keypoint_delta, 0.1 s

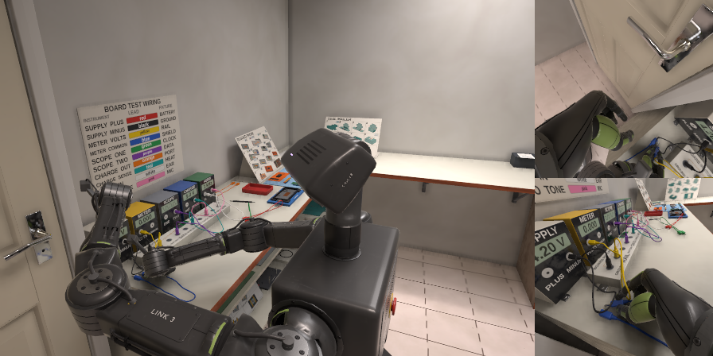R -410 649 963, -61 74 27, 39 -2 92, 0, tips 14 37 125, 24 56 127, 6 45 63, -10 42 56, -22 41 51. L -451 479 804, -6 75 66, 60 -50 63, 10, tips 15 -29 125, 15 -64 125, 7 -43 74, -10 -40 66, -21 -39 60. Base. Camera 665, -1 32 95, 100 2 0

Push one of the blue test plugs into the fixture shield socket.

R501500501500501501500501501t502501498i493498497m500499507r500499506l501499503 L500500500502498504497503498t500500500i500500500m500500500r500500500l500500500 B500500500
